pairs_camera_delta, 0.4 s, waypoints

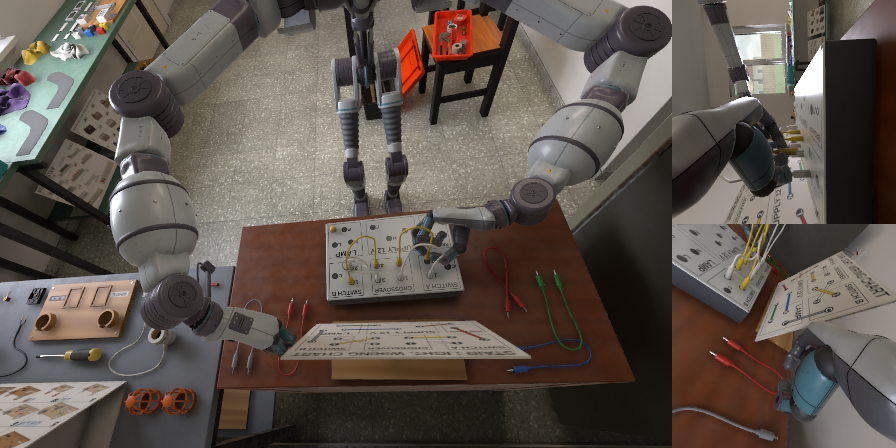R -148 276 709, 13 65 75, 97 8 -24, 8, tips 24 38 134, 26 78 135, 9 54 93. L 209 79 734, -51 85 15, 83 53 -16, 0, tips 22 -42 133, 28 -67 136, 9 -55 79. Base. Camera 799, -16 -48 -86

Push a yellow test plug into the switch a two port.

R: position x=+8 y=+41 z=+43 rotation rx=-0.8 ry=-1.9 rz=-1.9 grip=-1 thumb thumb_x=+0 thumb_y=-1 thumb_z=+0 index index_x=+0 index_y=+0 index_z=+0 middle middle_x=+0 middle_y=+0 middle_z=+0 | L: position x=+0 y=+0 z=+1 rotation rx=+0.0 ry=+0.0 rz=+0.1 thumb thumb_x=+4 thumb_y=-16 thumb_z=-7 index index_x=+2 index_y=+16 index_z=-10 middle middle_x=+0 middle_y=+0 middle_z=+0 | base forward=+0 left=+0 turn_left=+0.0
